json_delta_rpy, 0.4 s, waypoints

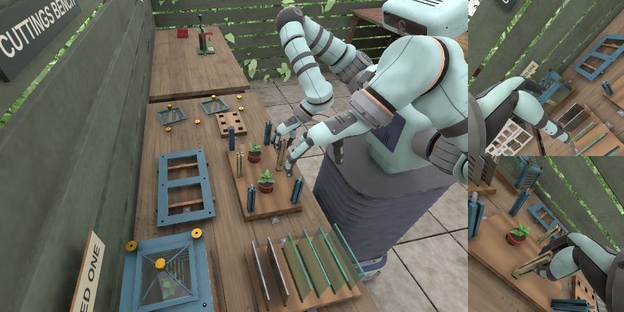R 416 -40 147, 0 1 -100, 100 -1 0, 15, tips 13 26 104, 20 53 105, 5 54 105. L 497 258 379, 0 0 -100, -100 0 0, 81, tips 13 10 103, 18 -89 104, 3 -90 105. Base. Camera 700 526 690, -14 -71 -69, -98 20 -1

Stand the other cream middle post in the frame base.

{"right": {"position": {"x": -0.4, "y": 0.0, "z": -15.4}, "rotation": {"roll": 0.1, "pitch": 0.0, "yaw": 0.0}, "grip": 0.00, "thumb": {"thumb_x": 1.1, "thumb_y": 11.9, "thumb_z": -3.9}, "index": {"index_x": -1.0, "index_y": -5.8, "index_z": -1.7}, "middle": {"middle_x": -0.3, "middle_y": -4.6, "middle_z": -1.9}}, "left": {"position": {"x": 0.0, "y": 0.2, "z": 0.0}, "rotation": {"roll": 0.1, "pitch": 0.0, "yaw": 0.0}}, "base": {"forward": 0.0, "left": -0.1, "turn_left": 0.0}}
